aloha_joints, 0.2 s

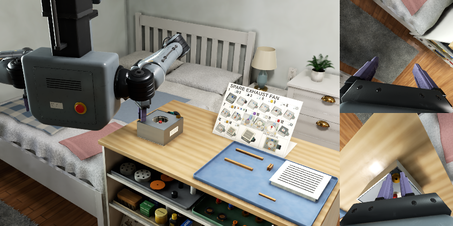R joints 104 16 -130 94 -53 11 -142, 499 -113 114, 0 0 -100, 79 62 1, 22. L joints 102 83 -109 128 -83 -3 -46, 331 401 181, 1 0 -100, 0 -100 0, 94. Torso joints 493. Base. Camera -1196 -618 1004, 88 18 -44, 21 -98 2
[1.785, 1.452, -1.902, 2.232, -1.457, -0.058, -0.802, 1.00, 1.819, 0.281, -2.268, 1.634, -0.926, 0.199, -2.474, 0.24, 0.493, 0.000, 0.000, 0.000]

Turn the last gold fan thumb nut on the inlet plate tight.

[1.785, 1.453, -1.902, 2.231, -1.457, -0.057, -0.802, 1.00, 1.770, 0.311, -2.193, 1.620, -0.999, 0.159, -2.101, 0.00, 0.493, 0.000, 0.000, 0.000]
